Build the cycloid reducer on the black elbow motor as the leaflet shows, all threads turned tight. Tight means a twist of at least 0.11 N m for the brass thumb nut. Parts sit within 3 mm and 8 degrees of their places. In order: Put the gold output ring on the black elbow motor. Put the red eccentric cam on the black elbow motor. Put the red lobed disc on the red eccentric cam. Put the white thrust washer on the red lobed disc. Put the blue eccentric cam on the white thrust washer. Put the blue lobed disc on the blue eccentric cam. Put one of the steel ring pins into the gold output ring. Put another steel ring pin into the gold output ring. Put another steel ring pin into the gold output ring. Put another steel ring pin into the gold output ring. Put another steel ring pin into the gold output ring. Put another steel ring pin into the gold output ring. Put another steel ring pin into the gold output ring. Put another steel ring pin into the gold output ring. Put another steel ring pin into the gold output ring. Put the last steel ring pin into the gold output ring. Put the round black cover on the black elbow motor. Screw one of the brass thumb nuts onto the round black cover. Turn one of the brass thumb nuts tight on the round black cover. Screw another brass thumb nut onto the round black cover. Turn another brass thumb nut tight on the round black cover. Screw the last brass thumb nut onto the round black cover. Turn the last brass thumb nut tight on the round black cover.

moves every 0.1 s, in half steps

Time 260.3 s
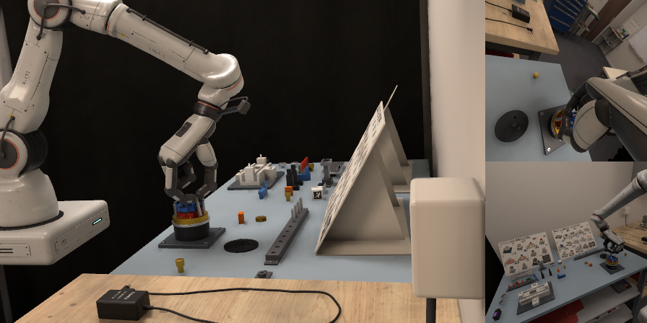C511 R466583564509599513412514454000t524555655i526577657m509564589r486561580l469559572e396468586

Rt501504498i501496498
Rm500500501
hold
R494498498
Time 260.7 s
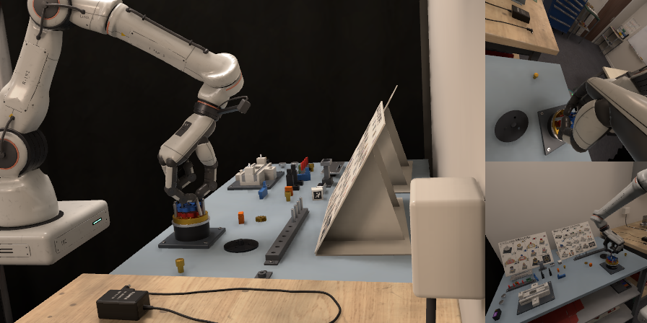C511 R466583564509599513412514454000t525555655i527577657m509564589r486561580l469559572e396468586

R492500494
hold
R497502497
R498504499
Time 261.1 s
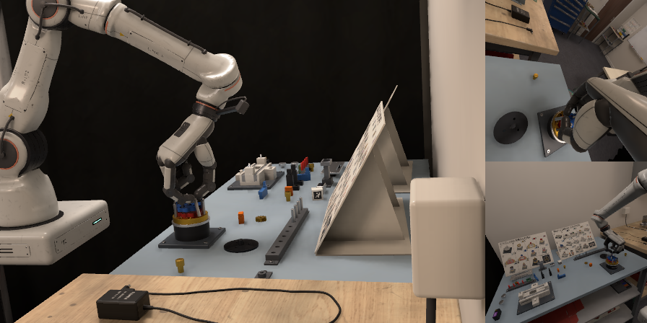C511 R466584564509599514412514454000t525555655i527577657m509564590r486561580l469559572e396468585

R498506499
hold
Ri500495498
Rt501506498i501494497
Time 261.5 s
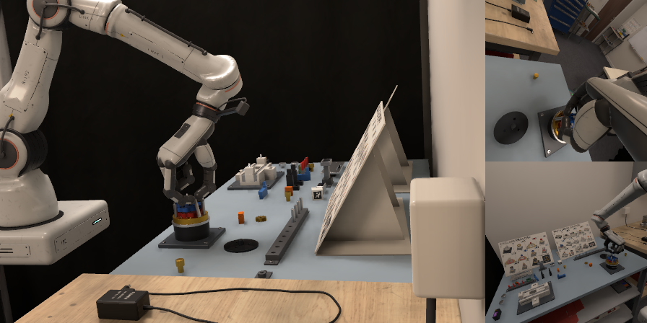C511 R466584564509599513412514454000t525554654i527577657m509564590r486561580l469559572e396468585

Rt501507497i501493496
Rt501508497i501492496
R497504501t501509496i501491495m500500499
R499506502
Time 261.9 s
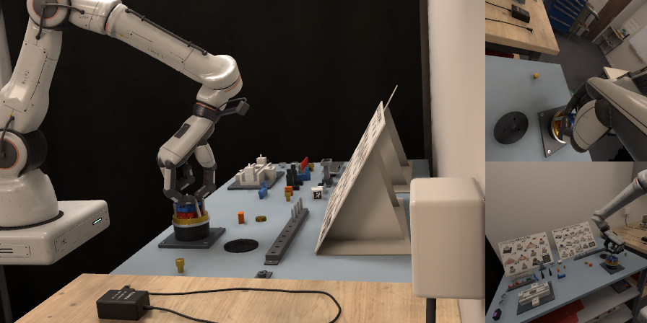C511 R466584564509599513412514454000t524554654i526577657m509564590r486561580l469559572e396468585

R499508502
Rt502509496
R498508499
hold
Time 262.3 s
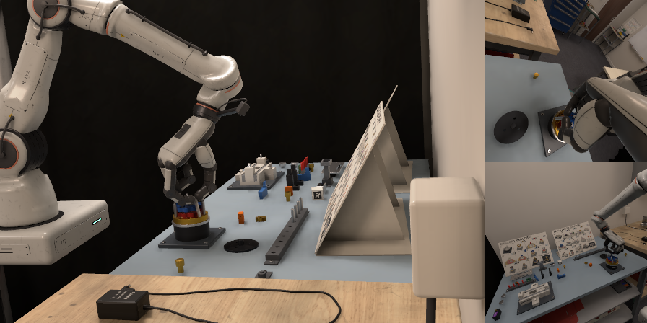C511 R466585564509599513412514454000t524554654i526577657m509564589r486561580l469559572e396468585

hold
R498500499
R498494499
R498488499
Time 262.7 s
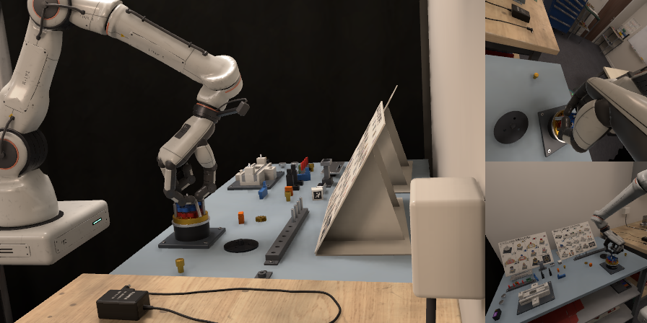C511 R466584564509599513412514454000t524554654i526577657m509564589r486561580l469559572e396468585

R497486501t501506497i501494497
R497490501t501504498i501496498
R498496499m500500501
hold
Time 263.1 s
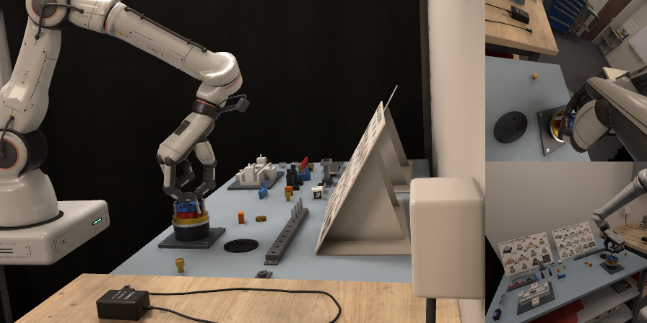C511 R466583564509599513412514454000t525554654i526577657m509564589r486561580l469559572e395468586

hold
R498498499507500505500
R501498498511500509500
R503498497513500510500
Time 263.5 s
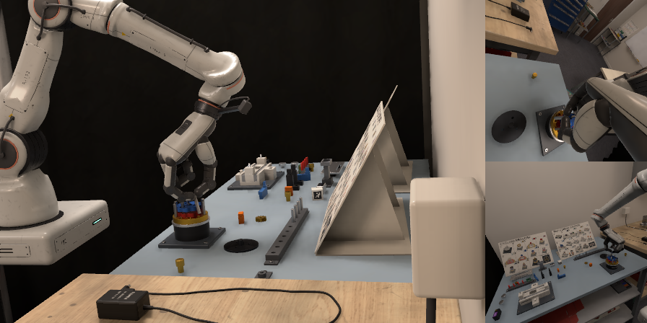C511 R466582564505598518412513455000t525554654i526577657m509564590r486561580l469559572e398469585

R501498498513500510500
R500500500511500511500
R500500500511500511500
R500500500513500510500
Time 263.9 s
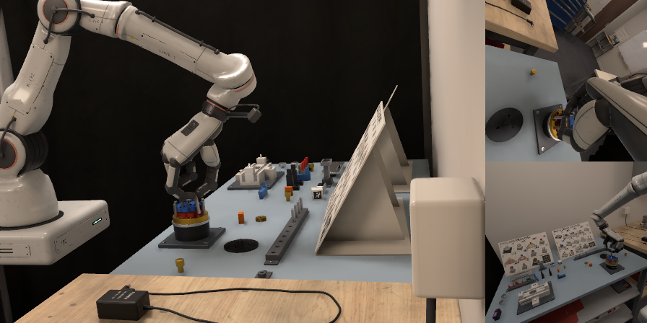C511 R466582564497596526411509456000t525554654i526577657m509564590r486561580l469559572e403472582

R501500498511500509500
R501500498507500505500
Rl501500501
hold
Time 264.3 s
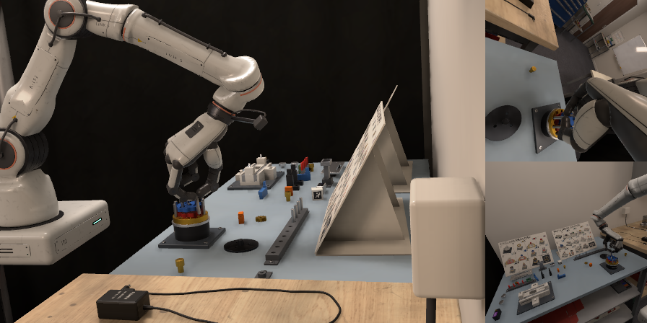C511 R466582565493595532410508456000t525554654i526577657m509564590r486561580l469559573e406474581

hold
R498500499503500503500
R498502499507500505500
R497502501505500504500
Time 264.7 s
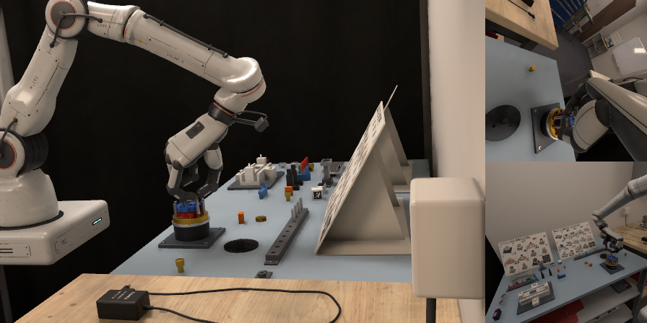C511 R466583565491594534410507457000t525554654i526577657m509564590r486561580l469559573e408475580

R495502502
R495502502
R497502501
R498504499
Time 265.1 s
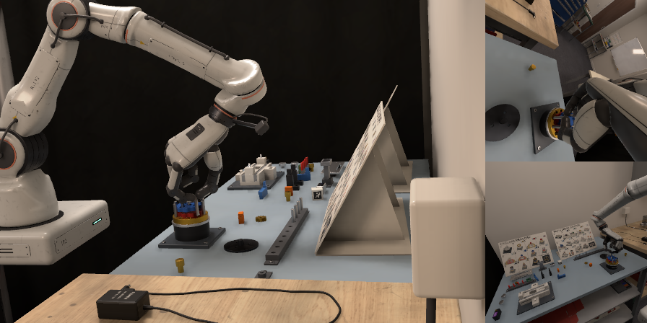C511 R466583565490593534410507456000t525554654i526577657m509564590r486561580l469559573e408475580

R498504499
hold
hold
R498502499
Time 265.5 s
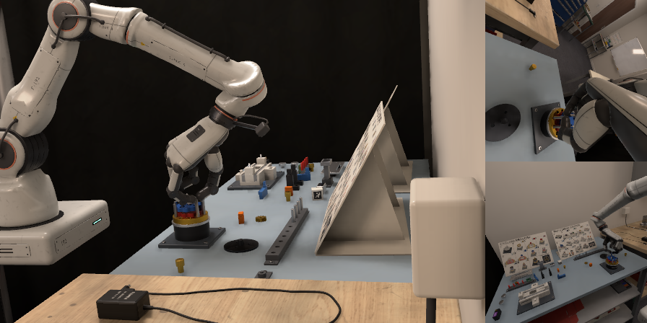C511 R466584565490593534410506456000t525554654i526577657m509564590r486561580l469559573e409475580

R498504499
R496504498
R496502498
hold
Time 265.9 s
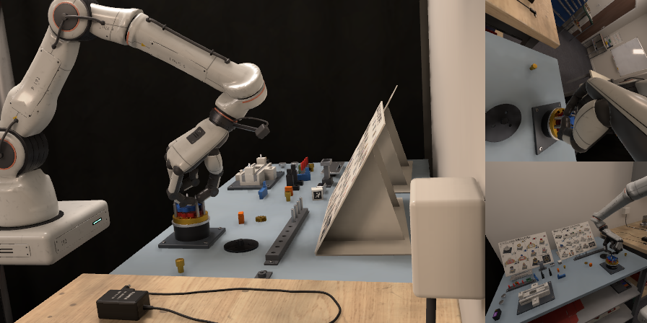C511 R466585565490593534410507456000t525554654i526577657m509564590r486561580l469559573e409476580

hold
R497498501
hold
hold
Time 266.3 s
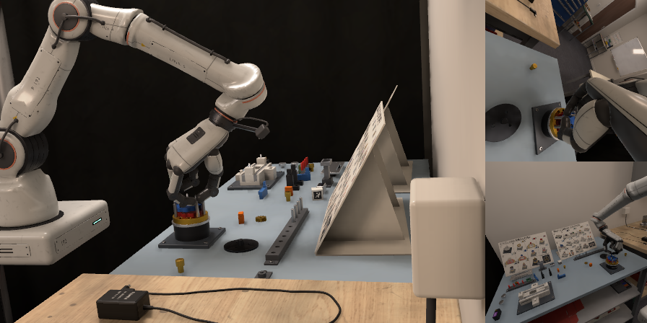C511 R466585565490593534410507456000t525554654i526577657m509564590r486561580l469559573e409476580

hold
Rt500502499i500498499
R498498499t501500500i500499500l500500501
Rt500499500i500501500l500500501
Rt500498500i500502500l501500500
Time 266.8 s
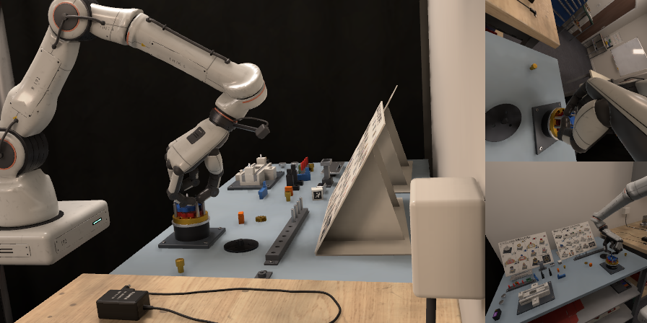C511 R466585565490593534410507456000t525554655i526577657m509564590r486561580l468559573e409476580

Rt500497500i500503500l501500500
Rt500495500i499507500m500499504r500499502l500499502
Rt500497500m500499508r500500505l500500504
Rm499499508r500499506l501497507
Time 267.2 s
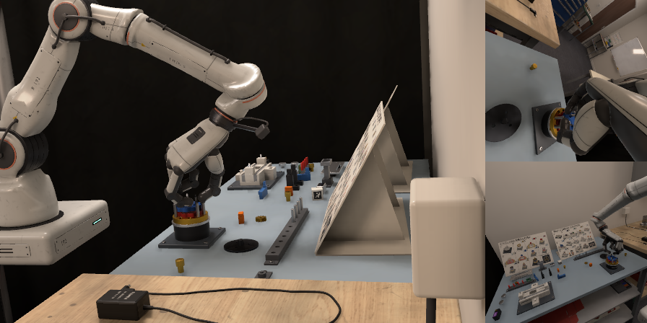C511 R466585565490593534410507456002t525549655i526584657m509563595r486561583l468559576e409476580

Ri500501500m499500509r500495507l501499504
Rm500499507r500496506l502497505
R498496499m500499505r500498505l501498504
R498494499m500500503r500501505l501498504
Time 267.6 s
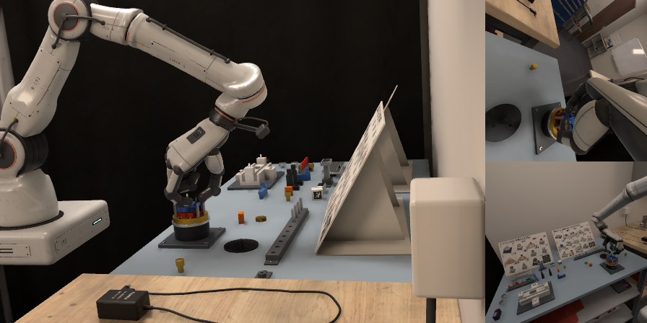C511 R466585565490593534410507456002t525549655i526585657m509561603r486557591l470555582e409476580

R498490499m500500502r500500503l500500503
R497488501r500500502
R497486501
R498484499
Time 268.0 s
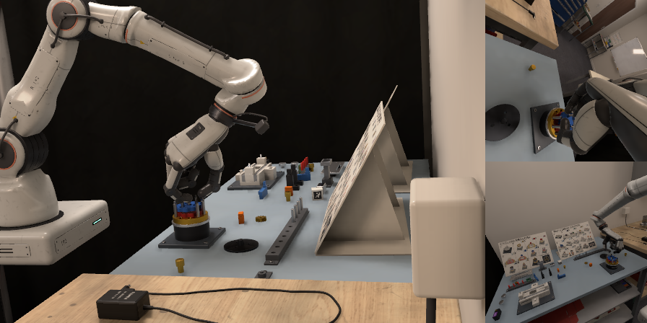C511 R466582565490593534410507456002t525549655i526585657m509561605r486557593l469555585e408475580

R498474499500496500500
R499456502498488499500
R519452512494472499500
R546462529487450499500
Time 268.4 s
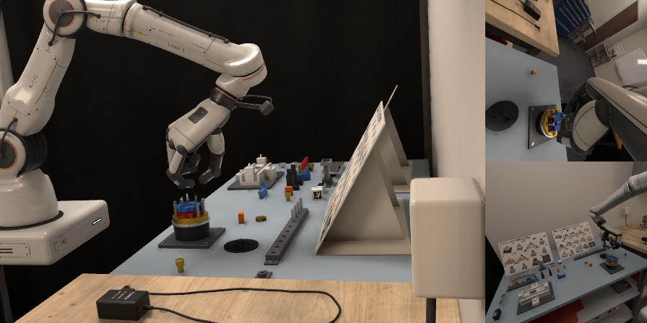C511 R469574566486595529418506443002t525549655i526585657m509561605r486557594l469555585e406473582

R570484545486440498500
R582506552485440496500
R586520552486442492500
R586524552489444491500
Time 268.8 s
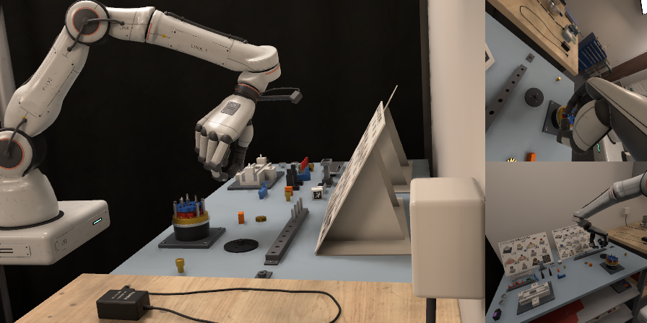C511 R486575576479597511452499413002t525549655i526585657m509561605r486557594l469555585e413478593

R586522554489444489500
R584524553490442487500
R585522551492442483500
R585522551494442484500
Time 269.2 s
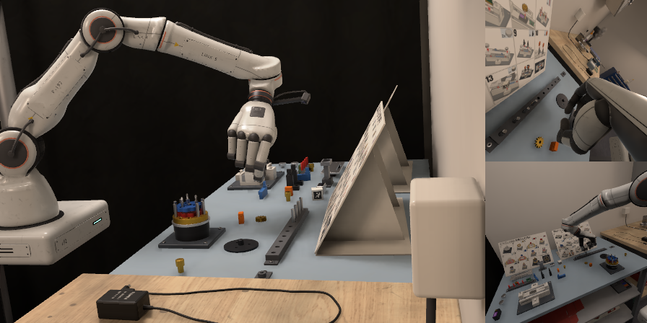C511 R505581587484599496492495400002t525549655i526585657m509561605r486557594l470555585e418483602

R583522551496444483500
R584524549497444481500
R577526544497444481500
R564536538499444482500
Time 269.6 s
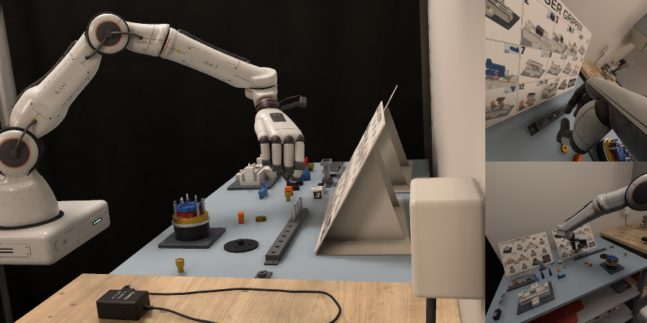C511 R524586596497599489533490406002t525549655i526585657m509561605r486557594l470555585e419485607

R541546526501452483500
R519546512502466486500
R503534503502480490500
R497516501502492494500
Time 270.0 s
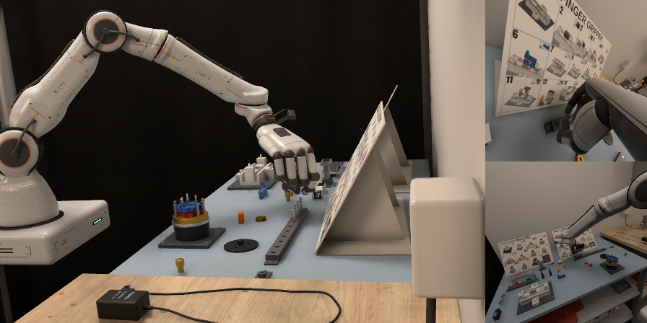C511 R529595599506599489552487416002t525549655i526585657m509561605r486557594l470555585e417484607

hold
hold
hold
R499506497
R499512497
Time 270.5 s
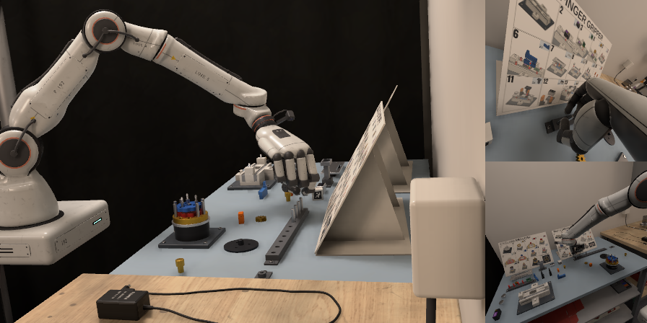C511 R529596599507599490552488416002t525549655i526585657m509561605r486557594l470555585e417484607

R499514497
R498510499
R498504499
hold
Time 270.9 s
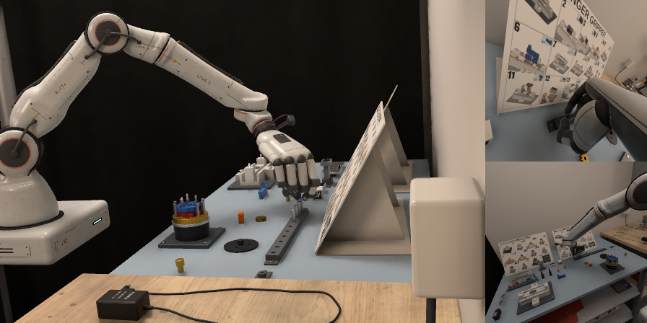C511 R529599599507599490552488416002t525549655i526585657m509561605r486557594l470555585e418485607

hold
Rt499505500i500494500
hold
Rt500504500i501494499
Rt500503500i501494499
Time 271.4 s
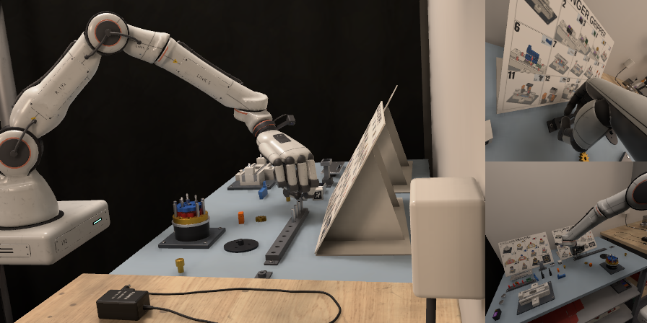C511 R529599599507599490552488416000t524554655i526580657m509561605r486557594l470555585e418485607

Ri501494499
Rt501499500i500499500
Rt501503498i500498498m500500499r500500499l501500499
Rm500500497r500501496l501501497
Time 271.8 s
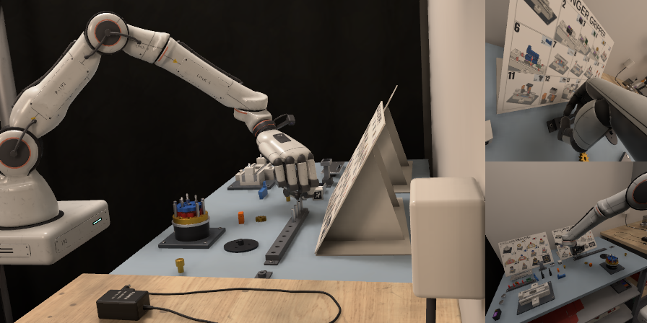C511 R529598599507599490552488416000t525554655i526577657m509561605r486557593l470555585e418485607

Rt500505498i500496498m500500496r500500496l501500496
R498494499i501496498m500500495r500500496
R498490499i501495498m500500495r500500496l500500496
R498486499i501496498m500500495r500500496l501501496
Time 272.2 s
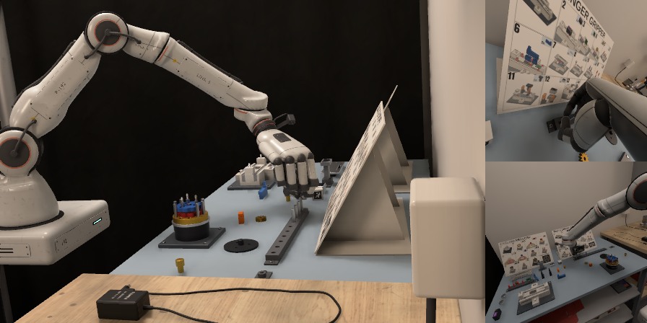C511 R529598599507599490552488416000t524554655i526577657m509562599r486557588l470556580e418484607

R496482498m500500496r500501496
R497478497m500500496r500501496l501501497
R497470497500504500500m500500496l500501497
R496456498500510500500m500501496r499501497
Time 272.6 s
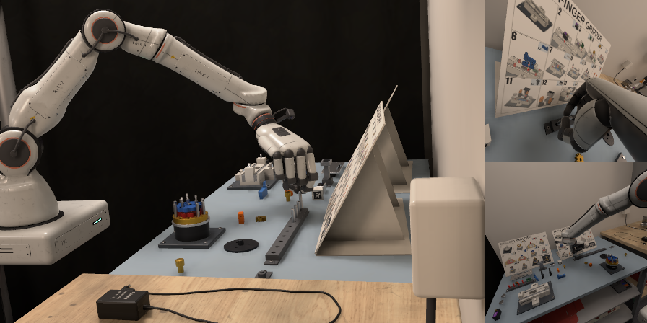C511 R529593599507599490551487415000t524554655i526577657m509562594r486558584l470557576e416483607

R486442496500526500500l500501498
R469438491500548500500m500502498r499502498l500501498
R445448485501564503500t501506497i501495497m500501498l500501498
R418464478501572503500t501507497i501494497r500502498
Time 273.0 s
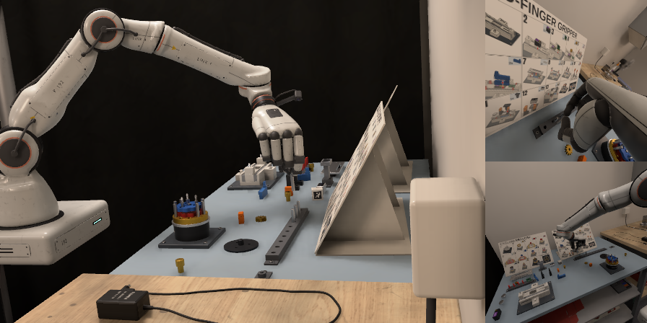C511 R522581597504599489522488403000t524554655i527577657m509564590r486559581l469559573e416483608

R402472471499576502500t501508496i501493496r500502498
R396476469498576504500i501492496
R393478470500576504500t501509495
R394478468500576504500
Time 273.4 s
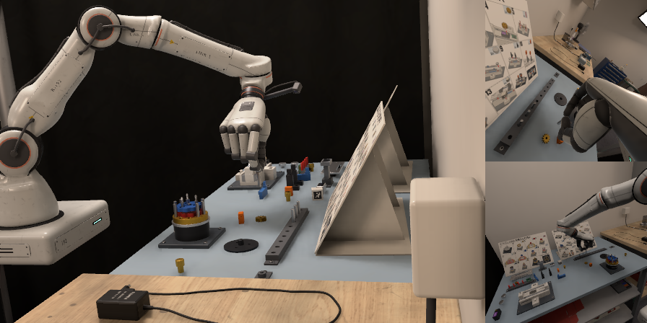C511 R500576592499599489466489407000t524554655i526577657m510563589r486561580l469559572e414481605

R394476468499576506500
R394478468499576506500i502491495
R394478468500578504500
R392480467502578505500
